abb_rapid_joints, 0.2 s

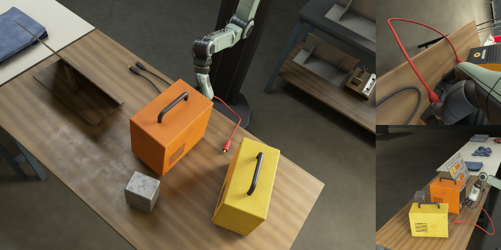R joints 23 -2 113 19 -86 -102, 511 -137 66, 34 -47 -81, 37 86 -34, 14, tips 21 44 147, 30 79 150, 8 75 149, -14 52 67. Torso joints 712. Base. Camera 1332 -81 1118, -56 -3 -83, -23 97 12
MoveAbsJ [23.2,-2.5,113.3,19.2,-86.2,-102.0], vmax, fine, tool0;
g_MoveTo 13.6;
Set_thumb [20.5,44.3,146.9];
Set_index [30.3,79.0,150.1];
Set_middle [7.6,75.0,149.4];
Set_ring [-13.8,52.3,66.9];
Set_torso [712.1];
Set_base [0.0,0.0,0.0];

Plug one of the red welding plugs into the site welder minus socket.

MoveAbsJ [23.3,-1.8,112.6,19.3,-86.2,-102.1], vmax, fine, tool0;
g_MoveTo 0.0;
Set_thumb [20.8,68.0,137.1];
Set_index [28.6,64.0,145.3];
Set_middle [7.6,60.2,142.3];
Set_ring [-13.7,51.9,67.2];
Set_base [-0.3,0.0,0.0];
